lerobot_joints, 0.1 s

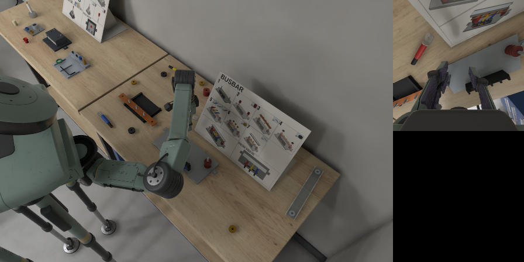R joints 54 113 -72 108 -63 99 -114, 649 43 109, 0 -1 -100, -11 -99 1, 46. Torso joints 578. Base. Camera 368 -636 1086, 25 52 -82, 90 -43 0
{"j1.pos": 54.0, "j2.pos": 112.5, "j3.pos": -72.0, "j4.pos": 108.4, "j5.pos": -62.9, "j6.pos": 99.2, "j7.pos": -113.7, "grip.pos": 38, "t1.pos": 577.6, "forward.pos": 0.0, "left.pos": 0.0, "turn_left.pos": 0.0}

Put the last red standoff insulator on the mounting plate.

{"j1.pos": 44.1, "j2.pos": 113.9, "j3.pos": -75.2, "j4.pos": 103.2, "j5.pos": -63.4, "j6.pos": 97.7, "j7.pos": -111.2, "grip.pos": 38, "t1.pos": 577.9, "forward.pos": -0.1, "left.pos": 0.0, "turn_left.pos": 0.0}
